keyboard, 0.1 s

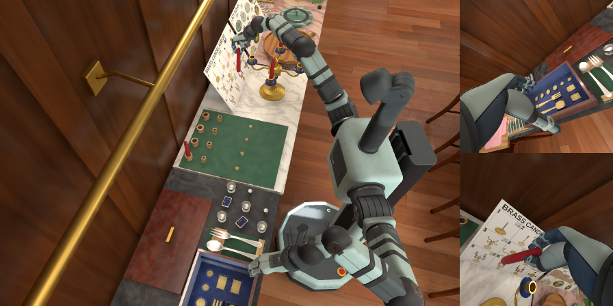R 21 1005 1270, 1 100 0, -82 1 57, 11, tips 13 27 104, 20 51 105, 5 50 105, -9 36 47. L 94 989 252, 0 100 0, 100 0 3, 81, tips 13 10 103, 18 -89 104, 3 -89 105, -11 -90 102. Base. Camera 1344, -2 83 56, 100 2 0

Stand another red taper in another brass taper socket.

R> d16 r7 w21 e1 x11
